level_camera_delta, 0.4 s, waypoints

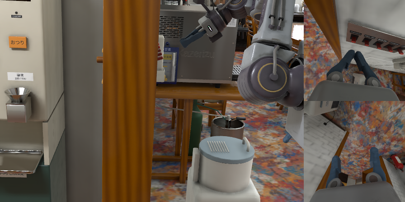R 462 497 1092, -22 98 -4, 79 16 -59, 72. L 105 217 1151, -79 62 -3, -4 0 100, 0. Camera 1491, 2 33 94, 100 -5 0

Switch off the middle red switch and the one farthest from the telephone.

R500500500 L447516494500500500501
